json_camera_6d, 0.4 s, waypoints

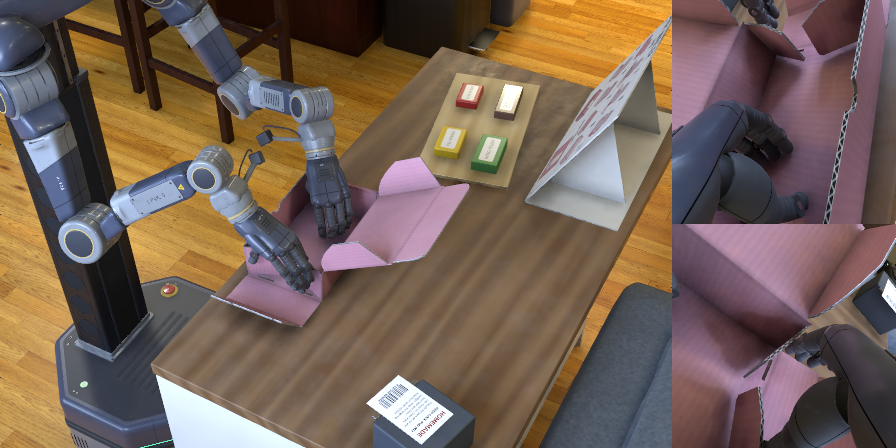R -102 82 1789, 4 74 68, 88 30 -37, 96, tips 14 -13 123, 20 106 124, 4 107 125, -13 107 122, -28 104 102. L -26 -1 1926, 5 73 68, -22 -66 72, 41, tips 15 -19 124, 21 -73 125, 4 -75 125, -12 -75 122, -27 -77 109. Base. Camera 1320, -4 -73 -68
{"right": {"position": [-0.102, 0.082, 1.789], "rotation": [0.475, -0.610, 0.634, 0.879, 0.295, -0.374], "gripper": 0.096, "thumb": [0.014, -0.013, 0.123], "index": [0.020, 0.106, 0.124], "middle": [0.004, 0.107, 0.125], "ring": [-0.013, 0.107, 0.122], "little": [-0.028, 0.104, 0.102]}, "left": {"position": [-0.026, -0.001, 1.926], "rotation": [-0.975, 0.181, -0.126, -0.215, -0.655, 0.724], "gripper": 0.041, "thumb": [0.015, -0.019, 0.124], "index": [0.021, -0.073, 0.125], "middle": [0.004, -0.075, 0.125], "ring": [-0.012, -0.075, 0.122], "little": [-0.027, -0.077, 0.109]}, "base": [0.000, 0.000, 0.000]}

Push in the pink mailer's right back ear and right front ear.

{"right": {"position": [-0.080, 0.057, 1.816], "rotation": [0.474, -0.611, 0.634, 0.880, 0.295, -0.373], "gripper": 0.096, "thumb": [0.015, -0.013, 0.123], "index": [0.022, 0.106, 0.124], "middle": [0.004, 0.107, 0.125], "ring": [-0.013, 0.107, 0.122], "little": [-0.028, 0.104, 0.102]}, "left": {"position": [-0.027, 0.010, 1.939], "rotation": [-0.976, 0.179, -0.127, -0.215, -0.670, 0.710], "gripper": 0.040, "thumb": [0.016, -0.023, 0.124], "index": [0.021, -0.081, 0.126], "middle": [0.003, -0.075, 0.126], "ring": [-0.012, -0.075, 0.122], "little": [-0.027, -0.077, 0.109]}, "base": [0.000, 0.000, 0.000]}
